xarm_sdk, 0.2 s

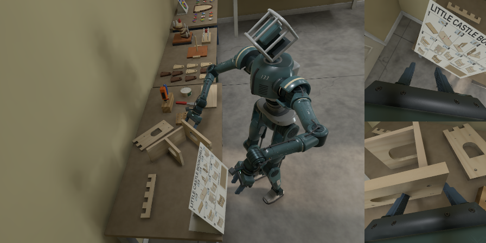R 551 -212 100, 69 16 -71, 24 -97 1, 84. L 566 477 322, 41 -11 -90, -26 -97 0, 50. Base. Camera 877 1046 1386, -17 -71 -68, -91 38 -17
right.set_servo_cartesian([550.7, -211.9, 99.9, 179.3, -44.9, 14.2])
right.set_gripper_position(652)
left.set_servo_cartesian([565.6, 476.8, 321.7, -179.8, -25.3, -15.0])
left.set_gripper_position(383)
base.move(0.0, 0.0, 0.0)

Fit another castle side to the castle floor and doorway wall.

right.set_servo_cartesian([553.9, -209.8, 93.2, 180.7, -45.2, 13.3])
right.set_gripper_position(576)
left.set_servo_cartesian([565.2, 476.7, 322.0, -179.8, -25.3, -15.0])
base.move(0.0, 0.1, 0.0)
